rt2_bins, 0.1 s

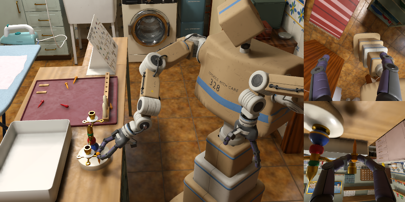R 632 -186 943, 71 -34 -61, 43 90 0, 12, tips 0 -15 146, 0 14 146. L 261 229 1040, 0 0 -100, 0 -100 0, 126, tips 0 75 146, 0 -74 147. Base. Camera 1038 713 1894, -49 -65 -58, -79 61 -1

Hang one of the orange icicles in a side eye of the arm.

0 128 128 128 128 128 128 255 128 126 130 128 130 130 128 128 128 128 128 128 0 128 128 128 128 128 128 128 128 128
